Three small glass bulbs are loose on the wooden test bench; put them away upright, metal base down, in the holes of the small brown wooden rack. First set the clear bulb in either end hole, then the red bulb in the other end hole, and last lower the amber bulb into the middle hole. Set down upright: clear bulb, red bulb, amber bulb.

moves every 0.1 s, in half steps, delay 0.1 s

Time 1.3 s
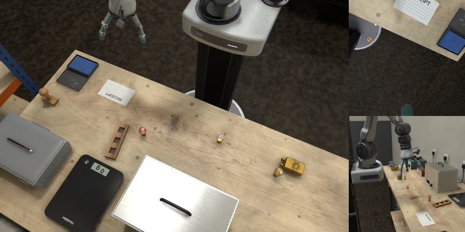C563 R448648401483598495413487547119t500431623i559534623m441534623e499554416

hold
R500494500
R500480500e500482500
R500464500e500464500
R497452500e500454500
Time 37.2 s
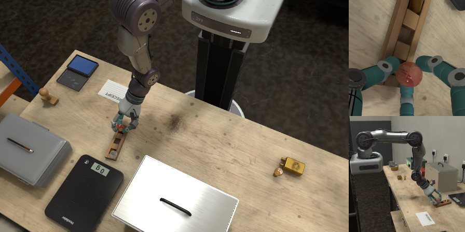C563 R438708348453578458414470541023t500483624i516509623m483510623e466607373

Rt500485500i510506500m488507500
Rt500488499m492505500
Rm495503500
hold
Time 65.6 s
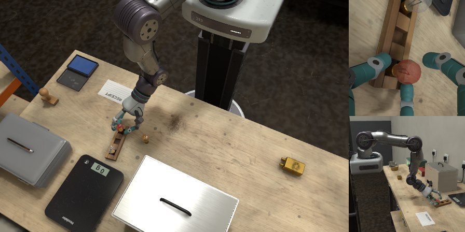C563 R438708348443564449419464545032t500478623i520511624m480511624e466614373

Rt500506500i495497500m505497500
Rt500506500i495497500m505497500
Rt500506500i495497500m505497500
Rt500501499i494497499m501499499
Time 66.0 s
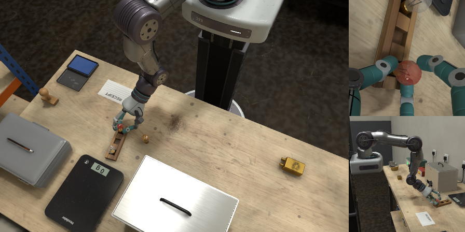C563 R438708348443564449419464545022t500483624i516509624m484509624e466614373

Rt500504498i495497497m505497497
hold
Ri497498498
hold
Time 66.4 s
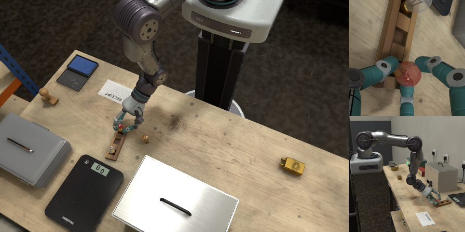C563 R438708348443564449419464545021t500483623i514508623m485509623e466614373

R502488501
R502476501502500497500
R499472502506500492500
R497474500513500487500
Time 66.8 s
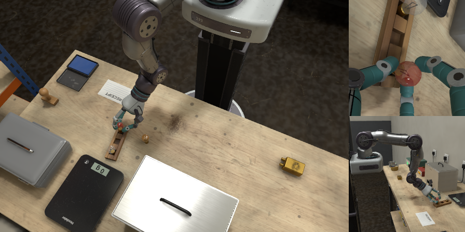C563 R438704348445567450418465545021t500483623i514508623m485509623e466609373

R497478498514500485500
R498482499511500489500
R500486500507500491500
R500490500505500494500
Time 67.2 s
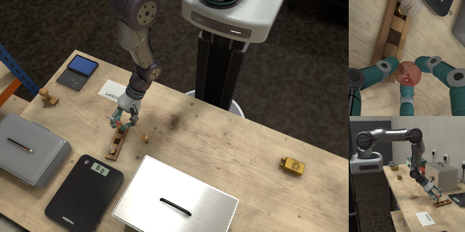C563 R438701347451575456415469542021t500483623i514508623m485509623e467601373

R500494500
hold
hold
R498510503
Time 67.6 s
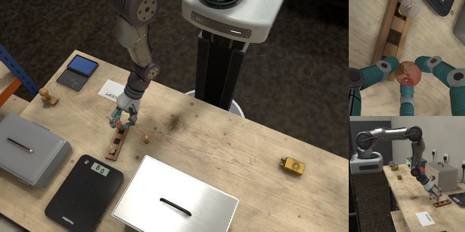C563 R438700347452576457414470542021t500483623i514508623m485509623e467599373

R496522502
R496528502
R499524502i498498499m504496499
R502520504m504496499
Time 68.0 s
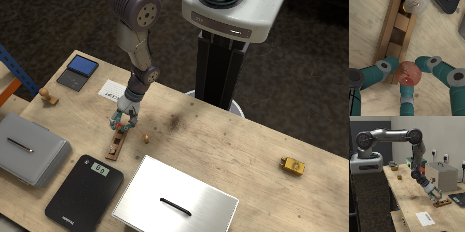C563 R437705347452576457414469542021t500483623i514508623m485509623e466604373

R504518505m504496499
R502512504m504496498
R500506503m504496498
Rm504496498
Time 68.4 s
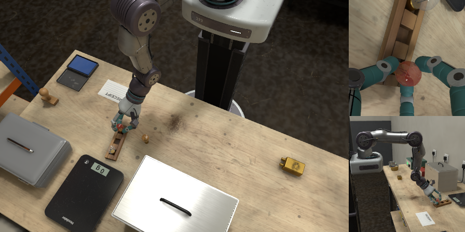C563 R437708348452576457414469542021t500483623i514508623m485509624e466607373

Rm504496498
Rm504496498
Rm504496498
Rt500503499i498499499m503497498
Rt500501500i499500500m501499500
Rt500499500i501501500m499501500
Rt500497500i503502500m497502500
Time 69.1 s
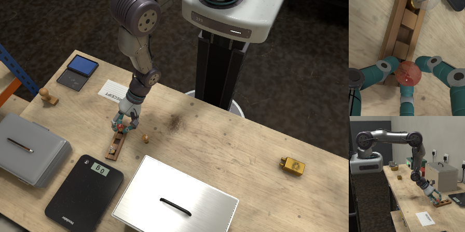C563 R437708348452576457414469542022t500483624i515509623m484509624e466607373

Rt500495500i505503500m496503500
Rt500487499i511506499m489506499
Rt500489500i509505500
Ri507504500m493504499
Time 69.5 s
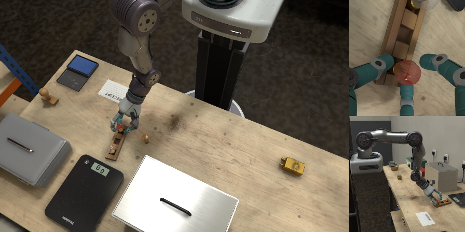C563 R437708348452576457414469542041t500472623i523513623m476514623e466607373

hold
hold
R500498503
R505490506
R513482513m501500500
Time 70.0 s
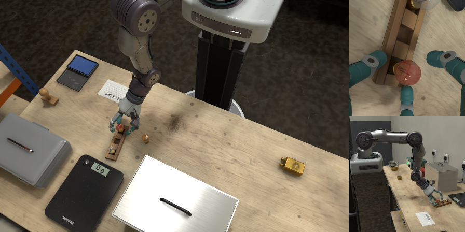C563 R438708348452576457414469542047t500470624i526515623m473515623e466606373

R518470519
R523462523
R532454520501492506500
R543452513503484510500
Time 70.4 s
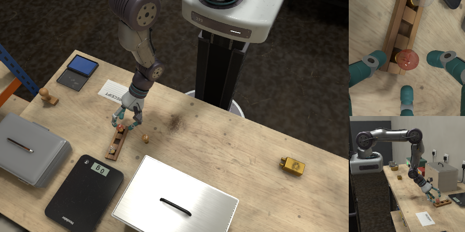C563 R442701351452576456414469541047t500470624i526515623m474515623e467600373

R548460504505476514500
R546472496505472516500
R547486491505470519500
R546494490505470519500
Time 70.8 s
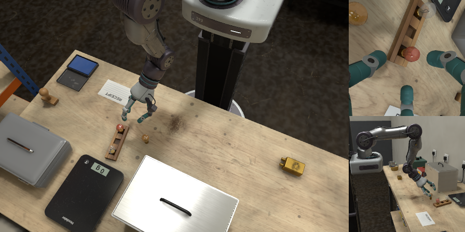C563 R452694351452572451412459525047t500470624i526515623m474515623e471597370

R546500490504470518500
R546502490502470520500
R547506491502470520500
R547512491504470518500
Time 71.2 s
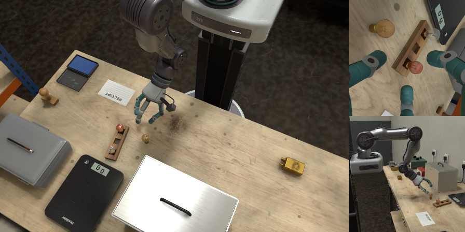C563 R461694349453567443416446505047t500470624i526515623m474515623e476603365

R543518493503474515500
R536520493502478514500
R528518494500484510500
R520512498501490506500
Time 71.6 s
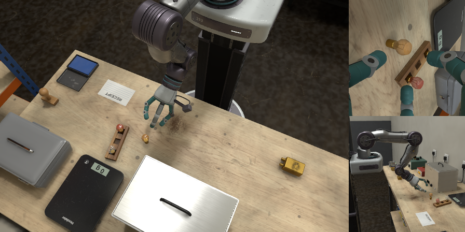C563 R470697347457564436423437489047t500470624i526515623m474515623e480611361

R510506500
R502502501500498500500
hold
hold
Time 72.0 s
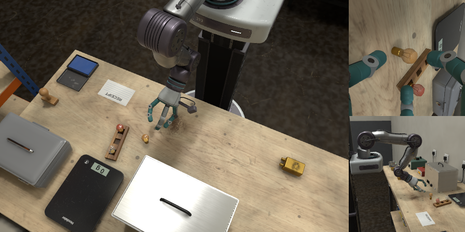C563 R471699346458563435425436486047t500470624i526515623m474515623e481612361

R477514490500504500500t500504500i497498500m503498500
R456530478500508500500t500504499i496498499m503498499
R446540471500508500500t500503500i498499500m503499500
R452542470500506500500t500503499i496498499m503498499
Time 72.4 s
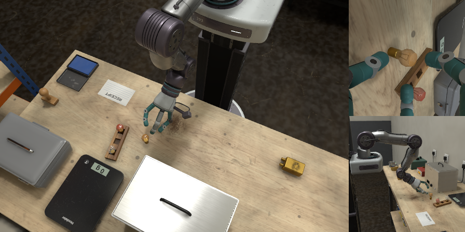C563 R464704342455563437424436489041t500473623i523513623m476514623e479614362

R467534477t500501500i501500500m499500500
R481520485i500500501m500500501
R492508494i501501501
Rt500499500
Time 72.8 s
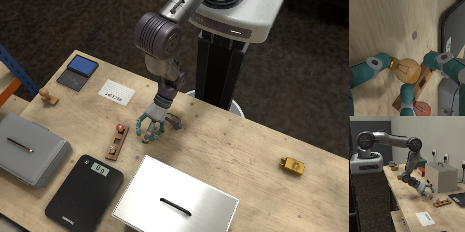C563 R460709338454563437424436491040t500474623i523513623m476514623e478617363

R500500503
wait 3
Rt500505500i495497500m505497500
hold
hold
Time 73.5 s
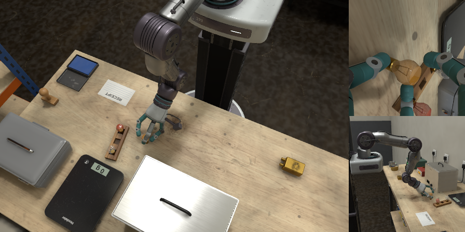C563 R460709338454563437424436490034t500476623i521512624m480512624e478617363

Rt500505500i495497499m505497499
Rt500505500i495497499m505497499
Ri495497500m505497500
Rt500505500i496498500m504498500
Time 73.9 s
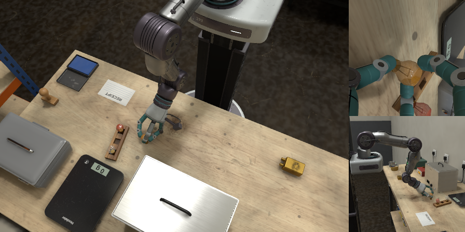C563 R460709338454563437424436490024t500481623i516509623m484509623e478617363

Rt500501499i499499499m502499499
Rt500502499i497498498m503498498
hold
R499488502
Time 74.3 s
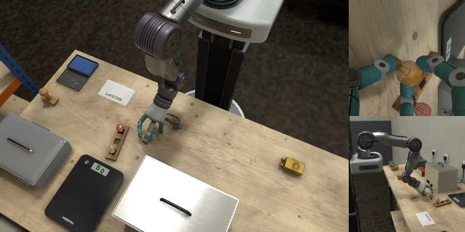C563 R460709338454563437424436490023t500481623i515509623m484509623e478617363

R496466502i498499499
R483446502501504498500
R460434502504508495500
R436440501508514493500
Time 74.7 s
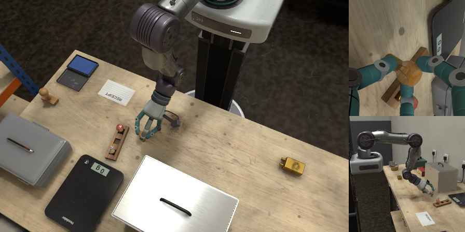C563 R456700338453565440423437492023t500481623i515509623m484509623e476606364

R417458499509516492500
R413484501509516492500
R422506503508514493500
R442516503506510495500
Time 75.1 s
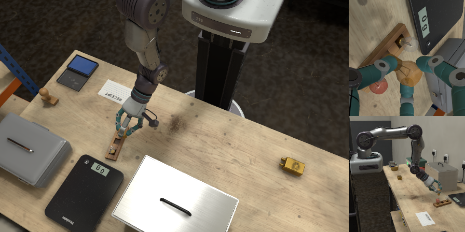C563 R440696338451571449419441497023t500481623i515509623m484509623e471598370

R465518503502506497500
R482514504
R493506502500502500500
R498500503
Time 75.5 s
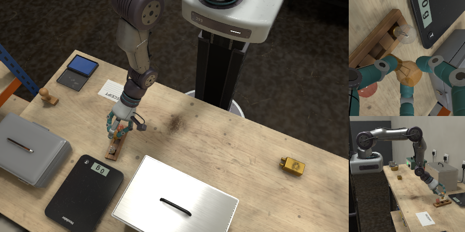C563 R435699338451572452418443498023t500481623i515509623m484509623e469600371

hold
hold
R497512500501500498500
R493524499502502497500
R494526501
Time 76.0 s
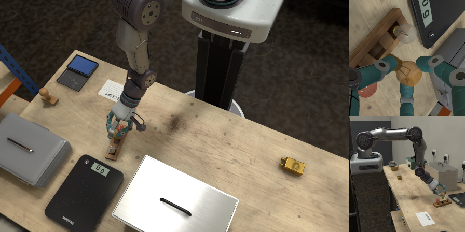C563 R434700338451573452418443498023t500481623i515509623m484509623e468602371

R499522502
R499520502
R500520503
R500520503500500500500
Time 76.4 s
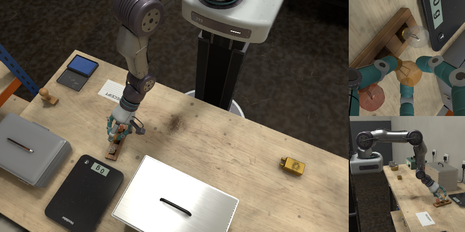C563 R434705338451574453417444498023t500482623i515509623m484509623e468607371

R500518503
R500510500i498499499
R500504503t500501500
Ri499499500
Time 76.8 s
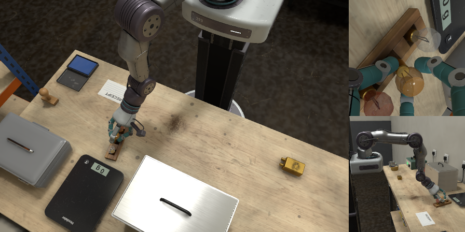C563 R434708338451574453417444498018t500483622i514508622m487508622e468609371

Rt500503500i499499501m502499501
Rt500504500
R500496500i498499501m502499501
R500486500t500498500i497498500m499501500
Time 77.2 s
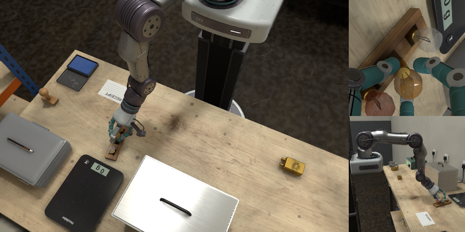C563 R434708338451574453417444498016t500486623i513507623m487507623e468609371

R502472501t500498500i497498500
R510462503501500496500i496498500
R522460502503502490500
R537470501505506481500i496498500
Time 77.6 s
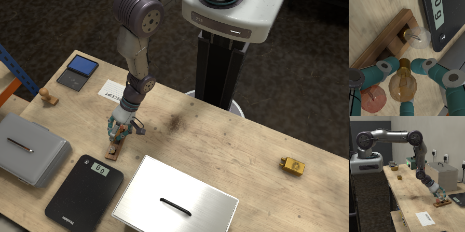C563 R435702338453575454416446498015t500484623i509505623m486508623e469602371

R551484499507508475500i496498500
R555496497510510470500i496498500
R554500496513512470500i496498500
R552506498513514470500t500501499i499499499m502499499
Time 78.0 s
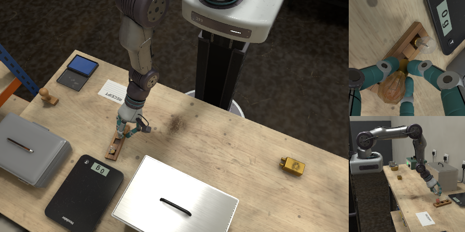C563 R445700338465585461408462501013t500484623i506503623m486508623e474594368

R550514498514514473500t500503499i498499498m504498499
R541524499513512477500t500504500i498499500m504498500
R531532499513512480500
R520532500511510486500t500503501m503498501
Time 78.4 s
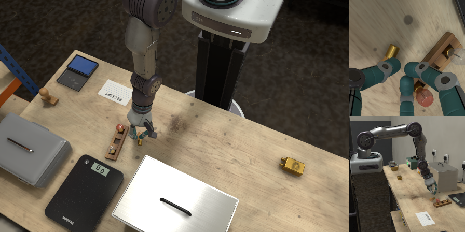C563 R455704337478593472403479507007t500487622i504502622m489506623e477596365

R513524500506506492500t500504500m504498500
R506514502t500504500m504498500
Rt500505500m505497500
R500500503500500500500t500505500m505497500
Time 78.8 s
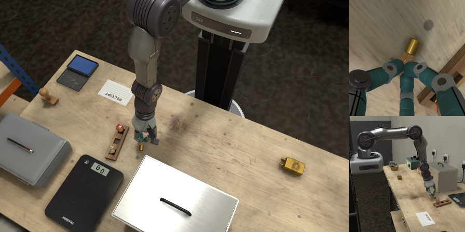C563 R457709337482595476402484510002t500490623i503502623m492505623e477599364

Rt500505500m505497500
Rt500503499i498499499m503498498
R500494503502492501500t500500499i500500499m500500498
R501486506504480505500t500491500i508505500m492505499
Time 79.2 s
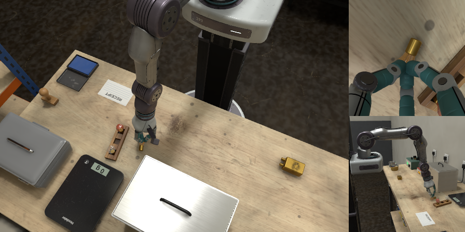C563 R457709337482595476402484510000t500493624i504503624m494504624e478599364

R502482507505462509500t500481500i518510500m484509500
R501486506510448513500t500479500i520512500m482510500
R501492506512438514500t500485499
R499492504513432515500
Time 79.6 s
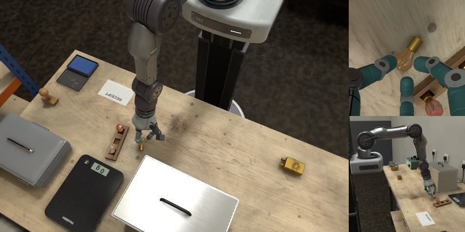C563 R458706338482596477405477480034t500474624i519511624m480512624e478596364

R500492503513430515500
R500494503513430515500
R499496504513432515500
R499496504513432515500
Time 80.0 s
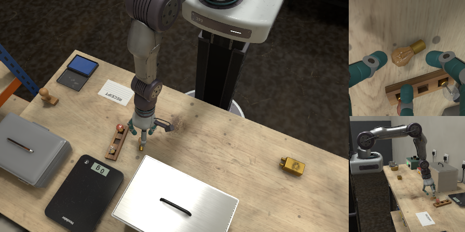C563 R458705338483596477429472435045t500470623i525515624m475515623e478595365

R499494504513430515500
R499494504513430515500
R496494505512432514500
R496496505512432514500
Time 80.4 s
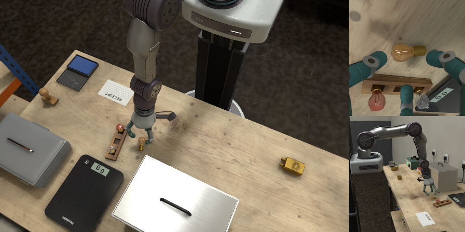C563 R458704338484596478472474407046t500470623i525515624m475515623e478594365

R498496503512430514500
R498496503512430514500
R498494503512430514500
R496494505512430514500
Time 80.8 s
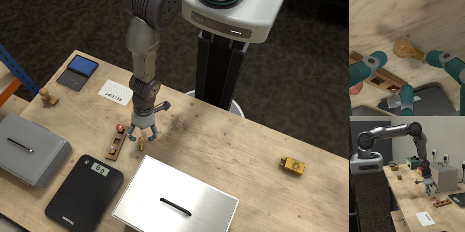C563 R457703339484596479522483404046t500470623i525515624m475515623e478593365

R498496506512430514500
R498496506512430514500
R496496505513430513500
R496496505513430513500
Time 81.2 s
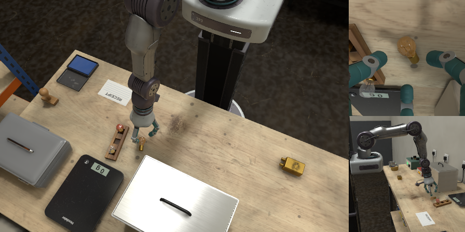C563 R457702339484597480567495426046t500470623i525515624m475515623e477593366

R496496505512430514500
R496496505510430513500
R496496505510430513500
R496496505510430513500
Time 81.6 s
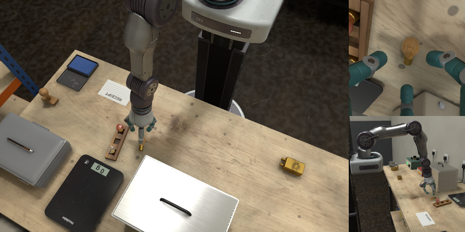C563 R456702340485597481594508468046t500470623i525515624m475515623e477592366

R496496505511434511500
R496496505511438511500
R496496505508444509500
R496496505507454508500
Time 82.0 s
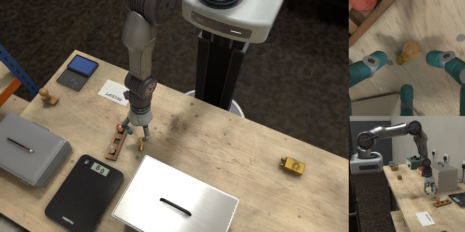C563 R456701340486597482597517514046t500470623i525515624m475515623e477592366

R496496505505466506500
R498498503502478504500
R498498503503486502500
R498498503502490501500
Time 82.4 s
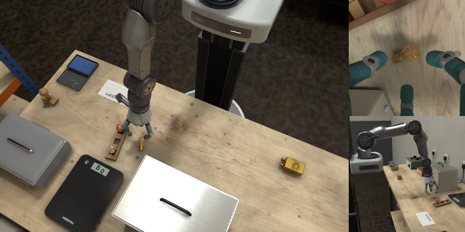C563 R455701340486597482591520536046t500470623i525515624m475515623e476591367

R499498504502490501500
R499500504502490501500
R499498504502490501500
R499498502502490501500
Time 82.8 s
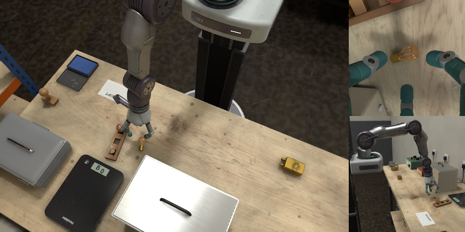C563 R455701341486597483588520543046t500470623i525515624m475515623e476591367

R499498502502492501500
hold
hold
R506520499499498502500t500504500i496498500m503498500
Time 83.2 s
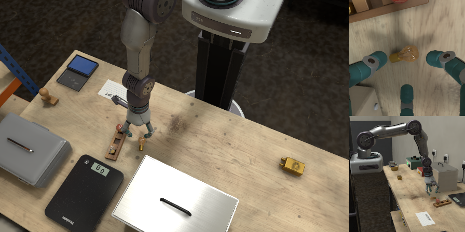C563 R455701341486598483586520547046t500470623i525515624m475515623e476591367

R509540495t500503500i495497499m504498499
R507550491500498500500t500504500i497498500m503498500
R503546492500498500500i496498499m504498499
R501536496t500500501i499500500m501500500
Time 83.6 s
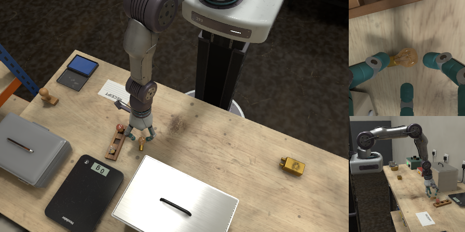C563 R456709339486598483585521549038t500474623i522513623m478513623e476600365

R500524497t500501500
R498516499i501501500
R497512500
hold
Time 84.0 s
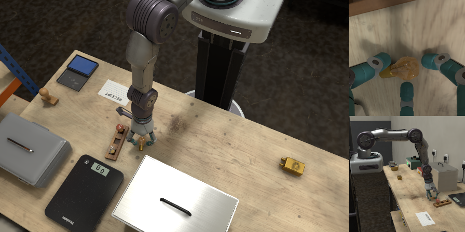C563 R456714338486597482585521549036t500475623i521512623m479512623e476604364

R499502502
hold
hold
Rt500505500i497498500m504498500
hold
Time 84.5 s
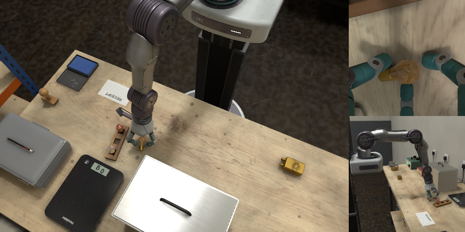C563 R456714338486597482585521549035t500476623i521512623m479512623e476605364

Rt500505500
Rt500505500i497498500m504498500
Rt500505500i497498500m504498500
Rt500505500m504498500
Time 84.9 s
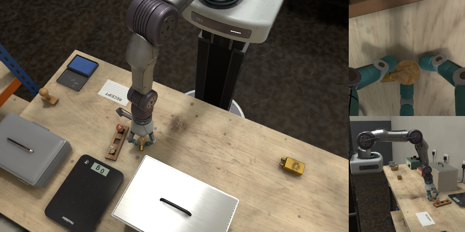C563 R456714338486597482585521549026t500482623i518510623m483510623e476605364

Rt500501499i499499500m502499499
Rt500502498i497499499m503498498
R500488503498504499500
R500470503496510499500t500503499
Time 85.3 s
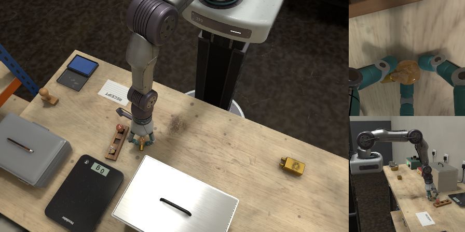C563 R456714338486597482585521548025t500482623i518510623m484509623e476604364

R500464503490526500500m502499499
R500474503481546498500
R500486503475562496500
R502492504472566494500
